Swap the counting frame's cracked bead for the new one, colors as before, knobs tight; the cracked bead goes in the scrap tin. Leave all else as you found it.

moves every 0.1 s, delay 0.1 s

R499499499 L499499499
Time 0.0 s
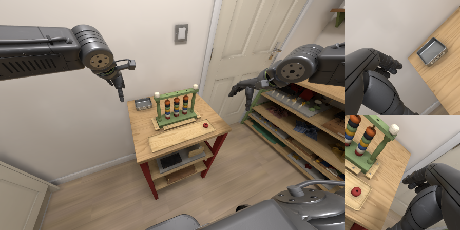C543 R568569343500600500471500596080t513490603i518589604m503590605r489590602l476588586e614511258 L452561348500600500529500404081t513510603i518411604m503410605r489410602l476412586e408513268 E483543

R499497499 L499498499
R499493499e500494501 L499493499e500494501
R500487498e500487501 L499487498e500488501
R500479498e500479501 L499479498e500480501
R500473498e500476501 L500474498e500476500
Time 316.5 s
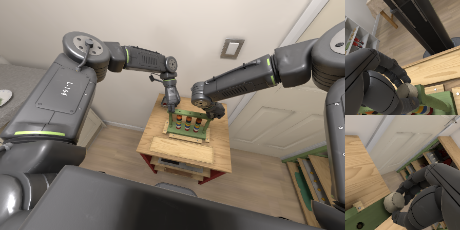C554 R550615331500600500597500524018t509526603i520561606m505554604r491536547l482535543e574522293 L499615343501600500475500597022t517481605i520446604m505445605r491464547l482465542e445540322 E512554

R500499500500450500500t501498500i500501500m500503500e528494488 L500500497500450500500t499500499i499497500m500497500e449516492
R499499499500442500500t501498500i500503500m500503500e543501483 L499499497500442500500t499501499i500497500m500496500e443513488
R499499498501450500500t502493501i500505500m500507500r500500502l500500502e544509484 L499498498499450499500t498504499i500493500m500494500r500502502l500501503
R500499498501470500500t504491501i500503500m500507500r500499503l500499503 L501497498499470499500t498504500i500494500m500495500r500501503
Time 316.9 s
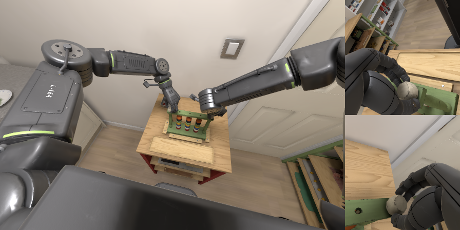C554 R550615331500600499567501574026t509522603i520563606m505559605r491536547l482535543e586521287 L499615342499600501426499567028t516482604i519442605m505442605r491464547l482465543e428543319 E512554

Rt504492501i500500499m500505500r500498504l500498505 Lt498502501i500495501m500496501r500502505l501502505
Rt502497500m500501500r500499504 Lr500500504l500501502
Ri500499500r500500503l500500503 L499500499r500500502
Rt500501500r500501503l501500501 Lt499500500r500500502l500500501
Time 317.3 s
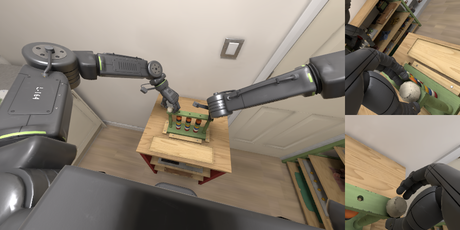C554 R549615331500600500553500585037t513514604i520564605m505564605r491534552l481533548e589522286 L499615342500600500415500553036t513485605i519436606m505437605r491465552l482467547e425543318 E512554

Rr500500502l501500501
R501499498l501500501 Lr500500502
R502499498r500500501l500500501 L501500498l501500501
R502499499r500500501l500500501 L501500498r500500501l501500501
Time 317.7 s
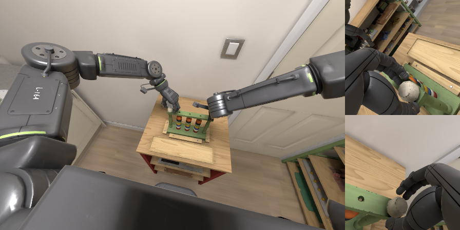C554 R550615331500600500553500585036t513515604i520564605m505564605r491534554l482533549e589521286 L499615342500600500415500553036t513485604i519436606m505437606r491465554l482467548e425543318 E512554

Ll500500501
Lr500501501l500500501
Ll500500501
hold
Rt500503500i500497500m500498500 Lt500497500i500504500m500503500
Rt500508500i500491500m500492500 Lt500492500i500509500m500509500
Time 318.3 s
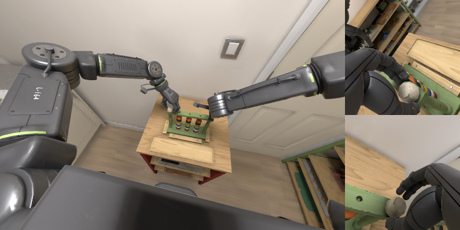C554 R550614331500600500553500585036t513515604i520564605m505564605r491534555l482533550e590521286 L499615342500600500415500553036t513485604i519436606m505437606r491466555l482467550e425543318 E512554

Rt500504500i500496500m500496500 Lt500497500i500503500m500502500
Rt500508499i500496499m500497499 Lt501489498i500505499m500506498r500500499l501500499
Rt501517496i499493498m500494498r500500498l501500498 Lt502480494i499508497m500508496r500500497l501500498
Rt503525491i499488496m499489496 Lt502474491i499512496m500512495
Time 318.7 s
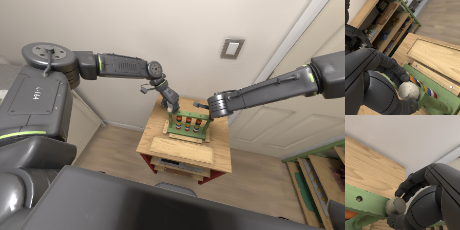C554 R550614331500600500553500585024t513521604i520557605m505558604r491534555l482533550e590521286 L499615342500600500415500553024t513480604i519443605m505443605r491466555l482467549e425543318 E512554

Rt503524491r500500498 Ll500500498
Rt503525491i499487497m500490497r500500498l501500498 Lt503475491i499512497m499510496r500500498l500500498
R501499499500503500500i498487496r500500498 L501499498500503500500r500500498
R501500499500521500500r500500498l500500498 L501499498501521500500r500500498l501499498
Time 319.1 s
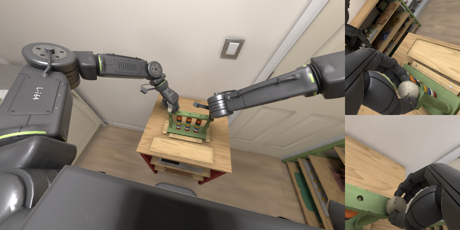C554 R550614331500600500554500584020t512523604i520556605m505555604r492534552l483533547e590521286 L499615342500600500416500554020t513478604i520444605m505445604r492466552l482467546e425543318 E512554

R501500499500541500500i498488496r500500498l500500498e472505516 L501499498501542500500m500510497r500500498
R501500499500553500500r500500498e463503518 L502499499500553500500
R501500499500554499500e460502516 L502500498499555501500t499476491i498512496r500500498l500500498e555494512
R501500499500543499500t509525491r500501498l500501498e467500512 L501499497499544501500e556478506
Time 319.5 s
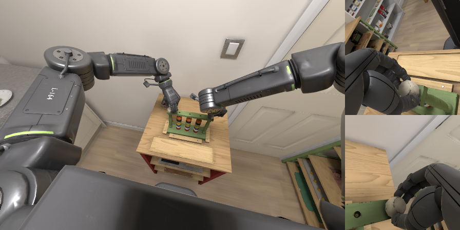C554 R550614331500600500590500544018t506524603i520554604m506554604r492534550l482533545e579522291 L499615342501600500456500590019t519477604i520443605m504447604r492466550l482466545e438545322 E512554

R500499499500526499500t513525491 L500499498500526501500t493476491m501507497r500499498
hold
Rt515523491i497488496r500501498l500501499 Lt491476491l500499499
R500500500
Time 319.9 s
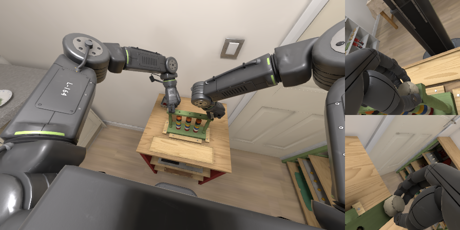C554 R550614331501600500598499522016t506526603i521556605m506553604r492535548l482534543e574522293 L499615342500600500477500597019t520477604i519445605m505446604r492466548l482466543e446540322 E512554

Lt490476490i499510497m500508496r500499499
Rt508511497i499493498m499496498 L501499498t494487497i500505499m500504499
Rt499500500i501499500m500501500r500500501 Lt501500500i500499500m500501500r500500501l500501500
Rt499499500i501500500 Lt501501500m500499500r500501501
Rt500498500i500501500m501503501 Lt501501500i500498500m500498500
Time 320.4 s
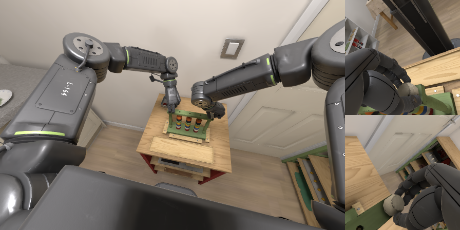C554 R550614331501600500598499522018t505525603i521557605m505554604r492536548l482535543e574522293 L499615342500600500477500597022t521480604i519445605m505445605r492465548l482466543e446540322 E512554

Rt501498500i500502500m500503500 Lt499501500i500497500m500497500
Rt501497500i500502500m500503500 Lt499502500i500497500m500497500
Rt504490500i500508500m500510500r500498502l500498502 Lt496508499i500491500m500491500r500500502l501500503
Rt507487501i500508500m500510501r500498503l500498505 Lt495508500i500491501m500491501
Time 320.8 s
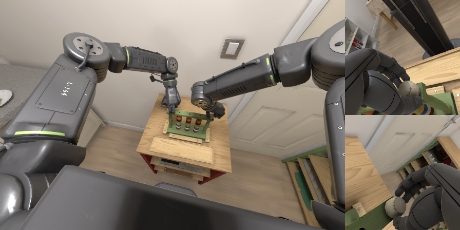C554 R550614331501600500597499522027t506520603i521561605m506559604r492535548l482534543e574522293 L499615342500600500477500597029t520482604i520440605m505441605r492466549l482466543e446540322 E512554

Rt507490501i500505500r500498503l500499503 Lt494506500r500500504l500501505
Rt504496501r500500505l500500502 Li500498500
Rt502501500i499500500l501500501 Lt497500500l500500502
Lr500500502l500500501
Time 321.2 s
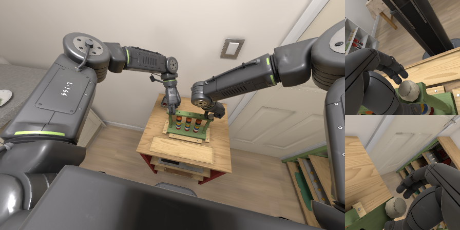C554 R550614331501600500597499522043t512511604i520566605m505566605r492534554l482533547e574522293 L499615342500600500477500597042t514488604i520434605m505434606r492466552l482467548e446540322 E512554

R500493499r500500502l500500501 L500493499l500500501e504494499
R500481499l500500501e501487494 L500482499i500499500r500500502e506482497
R501469495500499501500l500500501e497472488 L499471497500498500500l500500501e502473495
R502461488500496501500l500500501e500464482 L497463493500495500500r500500502l501500501e490474494
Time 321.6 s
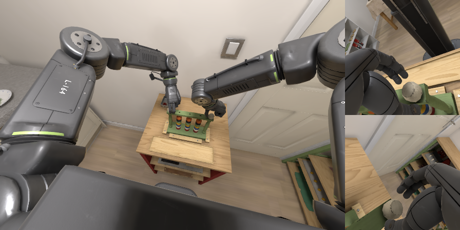C555 R550609331500600500597500523042t513512604i520566605m505567605r492534555l482533548e574517290 L499610342500600500477500597041t513488604i520433605m505434606r492466554l482467549e447534321 E512554

R504461478500492500500l500500502e508463476 L493464489500490500500e476481493
R506464467500487500500e516465471 L489472484500484500500e465488492
R507471462500485500500e512464468 L487480482500480500500e458494490
R507477464500486500500e509468470 L486484480500478500500e456498489
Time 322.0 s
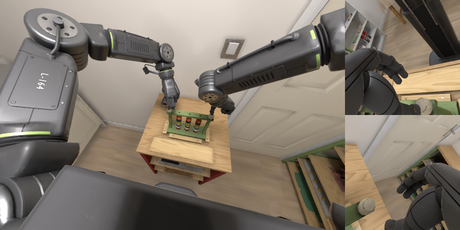C554 R552596321500600501593500536042t513512604i520566605m505567605r492534556l482533550e577504281 L496599337500600500461500592041t513488604i520433605m505434606r492466556l482467550e436528318 E512554

R505485473499490499500e506479478 L486486480500478500500e456500487
R503492484e504490489 L486486479500478499500e458501485
L488488482500480499500e463503485
L491490485499484500500e471502487
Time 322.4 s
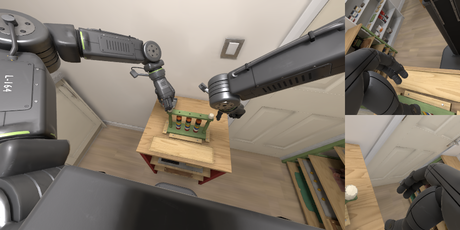C554 R553592315500600500590500544042t513512604i520566605m505567605r492534556l482533550e579498275 L491594331500600501438499578041t513488604i520433605m505434606r492466556l483467550e420528313 E512554

R500500499500500500500 L494493490499489500500e482503492
hold
R501500499
R501500499
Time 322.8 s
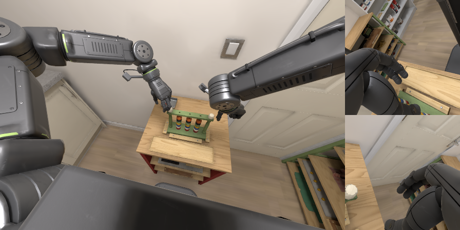C554 R553593315501600500590500544042t513512604i520566605m505567605r492534556l482533550e579498275 L490593329500600500430500572041t513488604i520433605m505434606r492466556l483467550e415528311 E512554

hold
hold
L500499498
hold
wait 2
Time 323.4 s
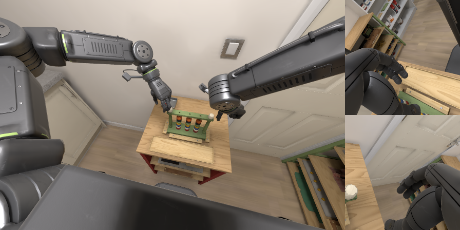C554 R553593315501600500590500544042t513512604i520566605m505567605r492534556l482533550e579498275 L490593328500600500431500572041t513488604i520433605m505434606r492466556l483467550e415528311 E512554

hold
hold
hold
hold
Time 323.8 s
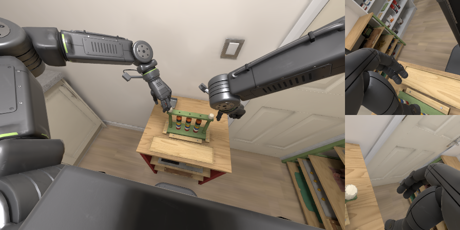C554 R553593315500600500590500544042t513512604i520566605m505567605r492534556l482533550e579498275 L490593328500600500431500572041t513488604i520433605m505434606r492466556l483467550e415528311 E512554

hold
hold
hold
hold
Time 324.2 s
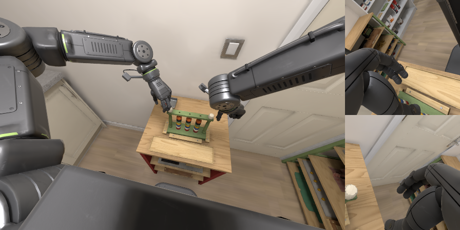C554 R553593315500600500590500544042t513512604i520566605m505567605r492534556l482533550e579498275 L490593328500600500431500572041t513488604i520433605m505434606r492466556l483467550e415528311 E512554

done
